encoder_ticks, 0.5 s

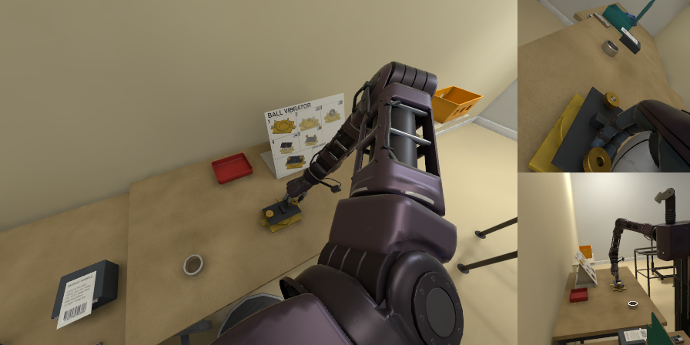R joints -58 126 -16 99 32 37 23, 326 -354 65, 0 1 -100, 29 96 1, 21, tips 12 21 104, 20 54 106, 5 55 105, -9 36 47, -18 35 43. Torso joints 762. Base. Head -34 49. Camera 115 -48 631, 55 -37 -75, -56 -83 0
1390,3479,1866,3175,2412,2471,2315,21,12,21,104,20,54,106,5,55,105,-9,36,47,-18,35,43,762,0,0,2048,1657,2601

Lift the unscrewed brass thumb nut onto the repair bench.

1409,3428,1903,3172,2294,2445,2408,6,12,30,102,19,48,104,5,50,104,-9,36,47,-18,34,44,763,0,0,2048,1659,2601
